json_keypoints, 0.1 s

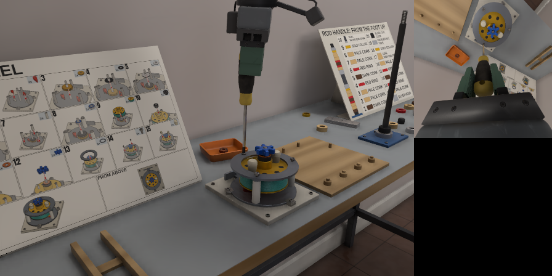R 501 256 993, 5 2 -100, -59 80 -1, 31. Base. Camera 57 778 1119, 68 -63 -36, -68 -73 -1
{"arm": {"points": [495.0, 253.3, 1113.3, 515.9, 235.6, 993.7, 485.6, 276.6, 993.2]}, "base": [0.0, 0.0, 0.000]}

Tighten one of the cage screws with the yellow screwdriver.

{"arm": {"points": [492.3, 259.4, 1112.2, 502.2, 239.6, 992.4, 496.3, 280.6, 992.3]}}
